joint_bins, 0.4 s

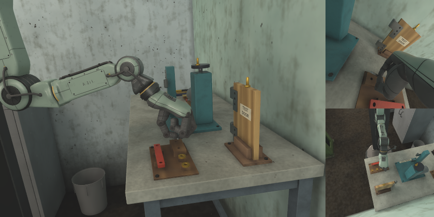R joints -3 -1 105 -5 -68 7, 571 31 38, 0 0 -100, 100 -6 0, 0, tips 22 46 128, 25 66 131, 8 54 76, -14 51 68. Torso joints 764. Camera 627 -657 339, -13 95 -27, 99 11 -8

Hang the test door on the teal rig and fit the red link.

120 132 152 125 101 110 0 128 128 128 128 128 128 128 128 128 128 128 128 128
